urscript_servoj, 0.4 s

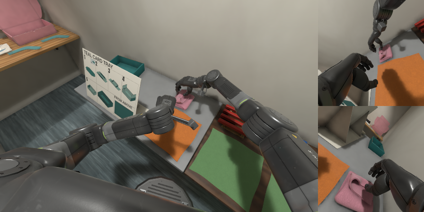R joints 66 6 -72 34 111 -46 -68, 625 20 873, 10 22 -97, 32 91 24, 31, tips 15 24 124, 21 70 125, 4 70 125, -13 71 121, -27 73 109. L joints 34 22 -59 127 -5 -102 57, 412 61 953, 24 8 -97, -97 3 -24, 40, tips 15 -19 124, 21 -74 125, 4 -74 125, -13 -75 122, -28 -77 109. Torso joints 358. Base. Head 14 52. Camera 68 19 1443, 59 15 -79, 24 -97 0
servoj([1.1541, 0.1100, -1.2638, 0.5924, 1.9432, -0.8071, -1.1869]) # right
rq_move(172) # right
set_thumb([0.015, 0.024, 0.124]) # right
set_index([0.021, 0.070, 0.125]) # right
set_middle([0.004, 0.070, 0.125]) # right
set_ring([-0.013, 0.071, 0.121]) # right
set_little([-0.027, 0.073, 0.109]) # right
servoj([0.6003, 0.3785, -1.0374, 2.2093, -0.0947, -1.7729, 0.9877]) # left
rq_move(148) # left
set_thumb([0.015, -0.019, 0.124]) # left
set_index([0.021, -0.074, 0.125]) # left
set_middle([0.004, -0.074, 0.125]) # left
set_ring([-0.013, -0.075, 0.122]) # left
set_little([-0.028, -0.077, 0.109]) # left
set_torso([0.358])
set_base([0.000, 0.000, 0.0000])
set_head([0.2453, 0.9089])

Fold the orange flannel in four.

servoj([1.1997, 0.1659, -1.3319, 0.7010, 1.9643, -0.7904, -1.0956]) # right
rq_move(171) # right
servoj([0.6015, 0.3779, -1.0368, 2.2102, -0.0938, -1.7748, 0.9870]) # left
set_base([0.000, 0.000, -0.0004])
